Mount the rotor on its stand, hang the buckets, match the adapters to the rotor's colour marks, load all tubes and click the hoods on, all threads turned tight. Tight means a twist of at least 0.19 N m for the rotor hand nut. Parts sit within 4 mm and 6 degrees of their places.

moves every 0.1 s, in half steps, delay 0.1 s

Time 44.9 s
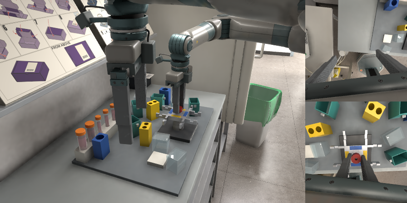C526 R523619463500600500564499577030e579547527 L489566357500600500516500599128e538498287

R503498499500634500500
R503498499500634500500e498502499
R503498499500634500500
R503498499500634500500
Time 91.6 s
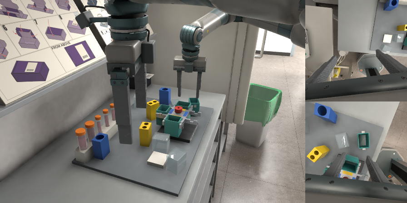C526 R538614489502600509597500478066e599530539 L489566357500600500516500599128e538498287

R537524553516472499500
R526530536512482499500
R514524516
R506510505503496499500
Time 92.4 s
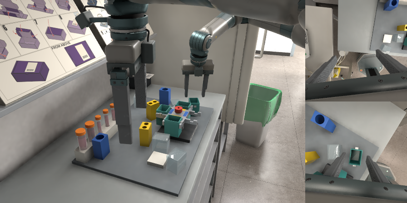C526 R545620500500598521600500497066e607533542 L489566357500600500516500599128e538498287

R501526498
R501534498
R501532498
R501520498
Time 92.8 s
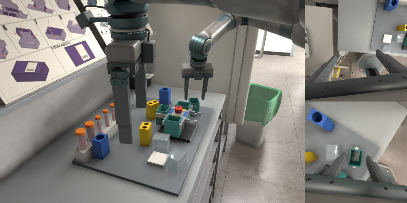C526 R545624500500598521600500497066e606534542 L489566357500600500516500599128e538498287

R503510499
hold
R504498497500500500486
hold
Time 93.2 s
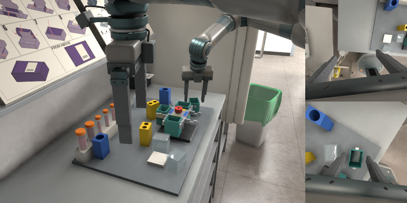C526 R545627501500598521600500497066e605536542 L489566357500600500516500599128e538498287

hold
hold
R501498498502500501486
hold
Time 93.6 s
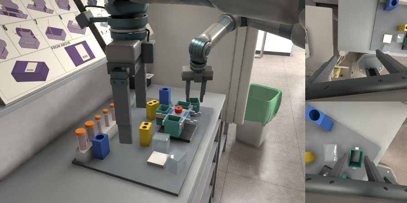C526 R545627500500598520600500497043e605536542 L489566357500600500516500599128e538498287

hold
R503498499500500500500
R503498499500500500492
hold
hold
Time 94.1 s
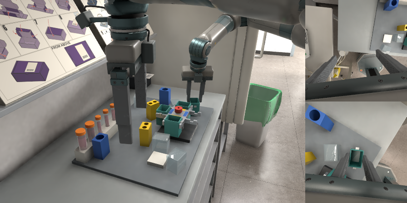C526 R545627500500598521600500497043e605536542 L489566357500600500516500599128e538498287

R502472496e494482495
R500442491501502498500
R498408478502504501500
R496388464502508501500
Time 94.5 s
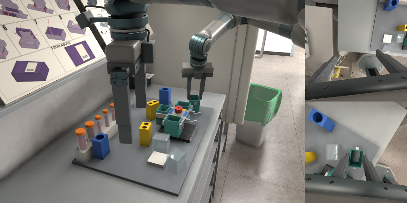C526 R545621500501598521600500497043e605533542 L489566357500600500516500599128e538498287

R495384454503510499500
R493390444503514499500e457438466
R491420427504518500500
R487450408505524498500
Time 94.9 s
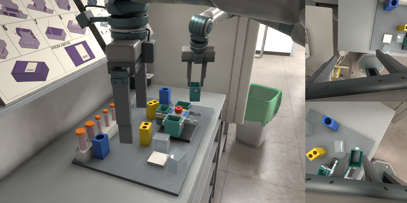C526 R544601492502597522599500490043e601524539 L489566357500600500516500599128e538498287

R486478389505528498500
R483492378505530498500e388470412
R484502376505530498500e393476408
R485508382505528498500e399484404
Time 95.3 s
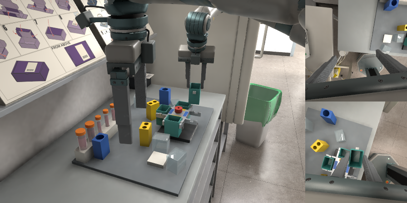C526 R541598472508596525596500473043e585517527 L488566357500600500516500599128e538498287

R489520409503522499500e423500423
R494528438502516501500
R500524470
hold
